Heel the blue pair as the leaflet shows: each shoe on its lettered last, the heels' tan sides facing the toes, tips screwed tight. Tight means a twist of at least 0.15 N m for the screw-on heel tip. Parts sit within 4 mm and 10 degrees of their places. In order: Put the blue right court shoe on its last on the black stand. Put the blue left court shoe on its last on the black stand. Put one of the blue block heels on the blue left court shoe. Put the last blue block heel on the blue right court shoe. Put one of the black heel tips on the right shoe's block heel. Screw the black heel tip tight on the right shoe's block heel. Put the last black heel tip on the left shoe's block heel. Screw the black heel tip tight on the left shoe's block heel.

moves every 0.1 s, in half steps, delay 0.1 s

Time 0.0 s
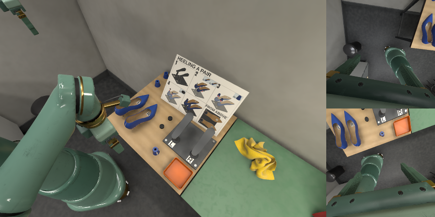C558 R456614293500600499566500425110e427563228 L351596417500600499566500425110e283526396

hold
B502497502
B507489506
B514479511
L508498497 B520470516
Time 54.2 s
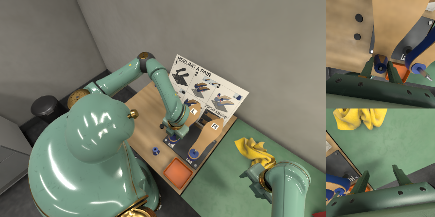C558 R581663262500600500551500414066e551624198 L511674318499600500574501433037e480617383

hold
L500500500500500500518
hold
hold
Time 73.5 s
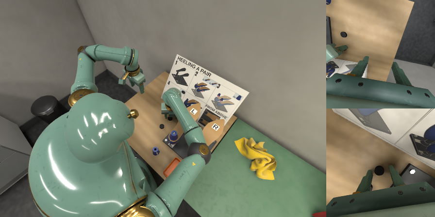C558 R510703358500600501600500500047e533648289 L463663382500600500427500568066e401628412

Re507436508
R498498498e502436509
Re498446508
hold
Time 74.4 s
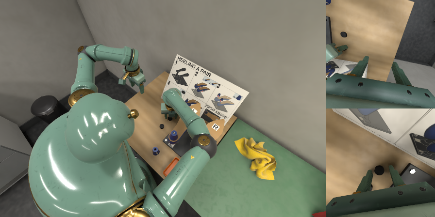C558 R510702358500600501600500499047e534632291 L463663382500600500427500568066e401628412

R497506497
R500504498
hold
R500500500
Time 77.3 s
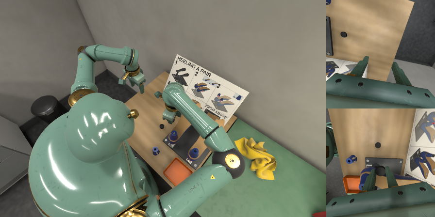C558 R510667335500600501537499593027e548617273 L463663382500600500427500568066e401628412

R539466424498398500500
R543476423498398498500e530532435
R547484424498400498500e527534432
R552494427497400497500e525524423
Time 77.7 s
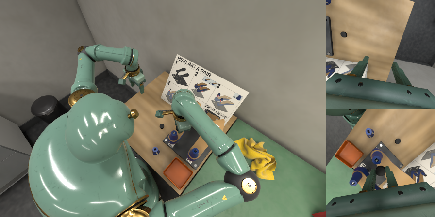C558 R517660321500600501474499597027e555621259 L463663382500600500427500568066e401628412

R554502428497402497500e520512416
R553506432498414498500e514506415
R547506441498430500500e508500424
R536506455498448500500e505506440
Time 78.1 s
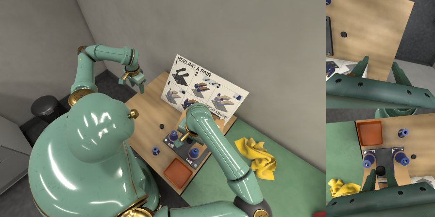C558 R529659304501600501414500550027e559625242 L463663382500600500427500568066e401628412

R525504469498468500500
R512502482500486500500
R504500493
hold
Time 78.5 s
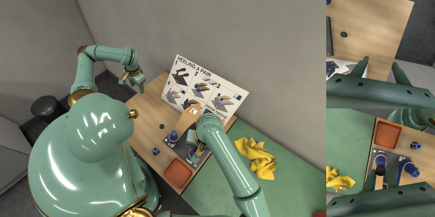C558 R535660297500600501403500525027e560626232 L463663382500600500427500568066e401628412

hold
R498500500
R497504497
R495508495498500500500
R497510497
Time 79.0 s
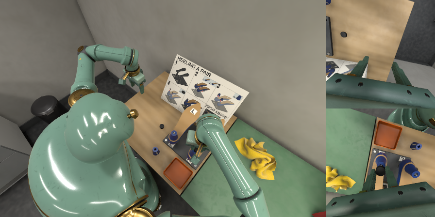C558 R534660297500600501403500526027e560627232 L463663382500600500427500568066e401628412

R498510500
R500512500
R500512498
R498510498
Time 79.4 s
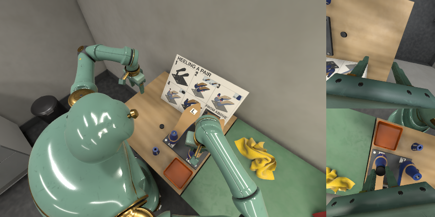C558 R534662296500600500403500526027e560628232 L463663382500600500427500568066e401628412

R498510500
R500510500
R500510500
hold
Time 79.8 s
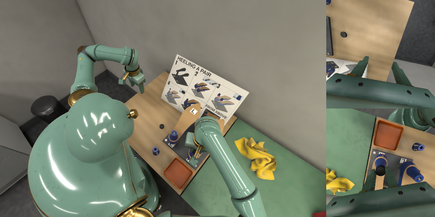C558 R534665296500600500403500526027e560630232 L463663382500600500427500568066e401628412

R500500500
hold
hold
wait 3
R500500500502546500500
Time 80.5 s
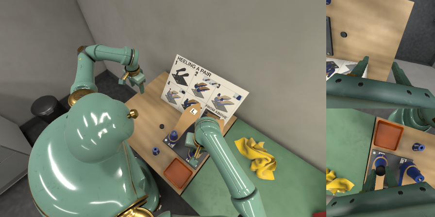C558 R534665296500600500403500526027e560630232 L463663382500600500427500568066e401628412

R500500500502594500500
R500500500500612500500
R500500500500612500500
R500500500502612500500e495462493
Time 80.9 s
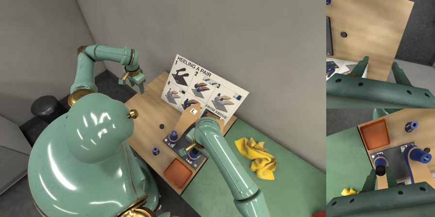C558 R534665296500600500438500578027e560624230 L463663382500600500427500568066e401628412

R500500498502612500500
R500500500500612500500
R500500500500614500500
R500500500500612500500
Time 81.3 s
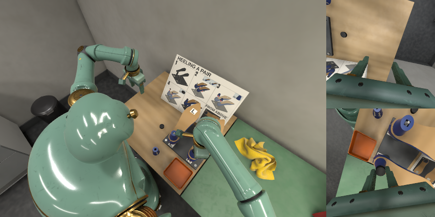C558 R534665296500600500516500599027e559615229 L463663382500600500427500568066e401628412

R500500500502612500500
R500500500502612498500
R500500498502612498500
R500500498500612500500
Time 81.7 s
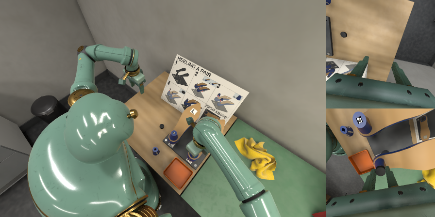C558 R534665296500600500584500555027e556606228 L463663382500600500427500568066e401628412

R500500498500612500500e487466501
R500500500500614500500
R500500498500612498500
R500500498500612498500
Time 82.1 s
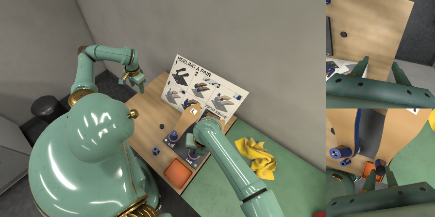C558 R534665297499600499597500474027e554599228 L463663382500600500427500568066e401628412

R498500498500612498500
R500500498500612500500
R498500498500612500500
R498500498500614498500
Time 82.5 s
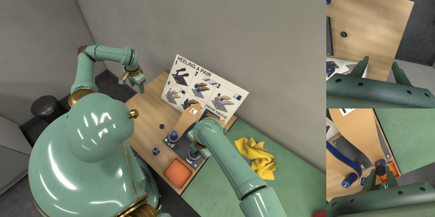C558 R534665296499600500546501411027e550590229 L463663382500600500427500568066e401628412

R498500498500612498500e484474507
R498500498500612500500
R500500498500604500515
R500500498500566500514
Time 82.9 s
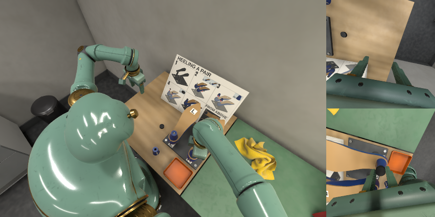C558 R534665296500600500466500406027e545583230 L463663382500600500427500568066e401628412

R498500500500524500500
R498500500500504500500
R500498500500492500500
R500498500500452500500
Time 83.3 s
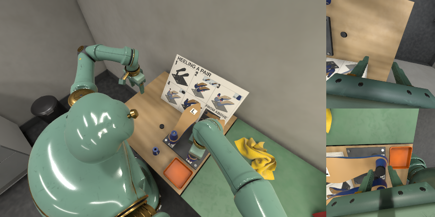C558 R534665296500600500449500414041e543580231 L463663382500600500427500568066e401628412

R500500500500412500500
R500500500500392500500
R500500500500388500500
R498498500500386500500
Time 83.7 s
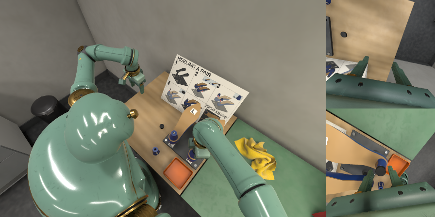C558 R534665296500600500510500400041e547586229 L463663382500600500427500568066e401628412

R498498498498388500500
R500500498498388498500
R500500500500388500500
R498500500500388500500
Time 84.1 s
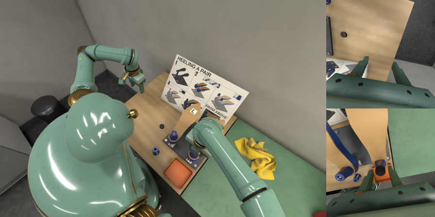C558 R534665296500600500574500432041e552595228 L463663382500600500427500568066e401628412

R500500500500388500500
R500500500498386500500
R500500500498388500500
R498498500500388498500
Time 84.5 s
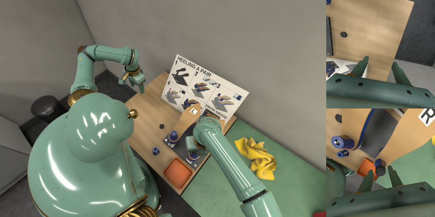C558 R534665296500600499598500519041e556603228 L463663382500600500427500568066e401628412

R498498500500386500500
R498500500498388500500
R500500500498388500500e511548506
R500500500500388498500
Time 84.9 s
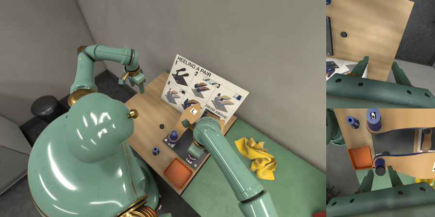C558 R534665296500600499552500585041e558611228 L463663382500600500427500568066e401628412

R500500500500388500500
R498500500500388500500
R498500500500388500500
R500500500500390498500
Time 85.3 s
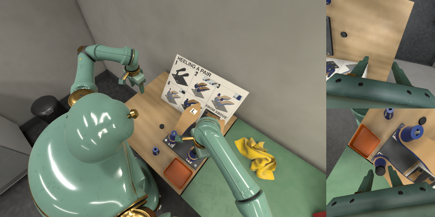C558 R534665296500600500481500598041e559621230 L463663382500600500427500568066e401628412

R500500500498388498500
R498498500498388498500
R498498500500394500500
R500500500500434500500e500514502
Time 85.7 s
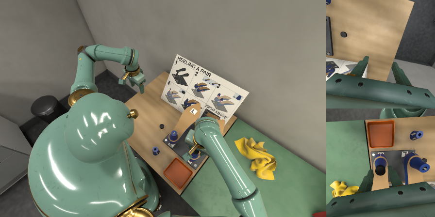C558 R534665296501600500415500553041e560629232 L463663382500600500427500568066e401628412

R500500498500476500500
hold
R498500500
hold
hold
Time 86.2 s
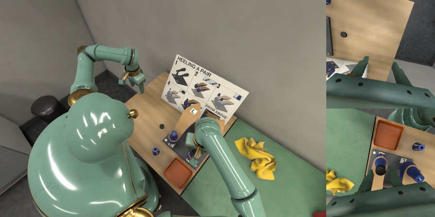C558 R534665296500600501403500526041e560630232 L463663382500600500427500568066e401628412

R498498498500500500460
hold
R500500500
hold
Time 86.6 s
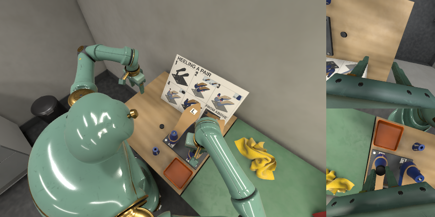C558 R534665296500600501403500526027e560630232 L463663382500600500427500568066e401628412

R500500500500524500500
R500500500500570500500
R500500500500602500500
R500500500500610502500
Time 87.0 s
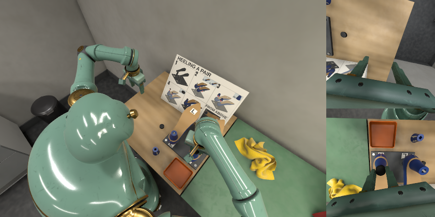C558 R534665296500600500417500556027e560628231 L463663382500600500427500568066e401628412

R500500502502612502500e498464491
R500500502502614500500
R500500502502612500500
R500500502502612500500
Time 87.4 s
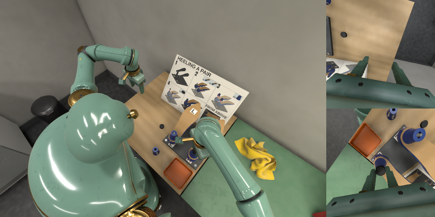C558 R534665296500600500485500599027e559619229 L463663382500600500427500568066e401628412

R500500502502612500500
R500500502502614500500
R500500502502612500500
R500500502502612500500
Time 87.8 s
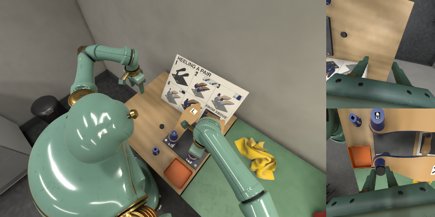C558 R534665296500600500563500578027e557610228 L463663382500600500427500568066e401628412

R500500502502612500500
R500500502502612500500
R500500502502612500500e488466497
R500500500500614500500
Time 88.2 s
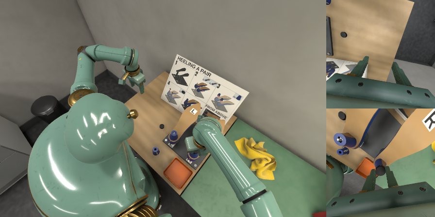C558 R534665297500600501600500506027e555602228 L463663382500600500427500568066e401628412

R500500500500614500500
R502500500500612500500
R500502502502612502500
R500500502502612500500
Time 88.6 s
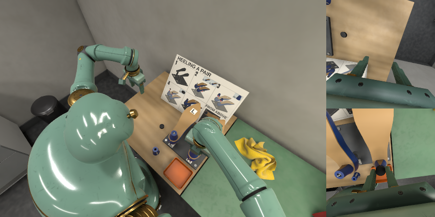C558 R534665297500600500571500430027e551593228 L463663382500600500427500568066e401628412

R500500502502612500500
R500500502502612500500
R500500502502612500500e484478507
R500500502502612500500
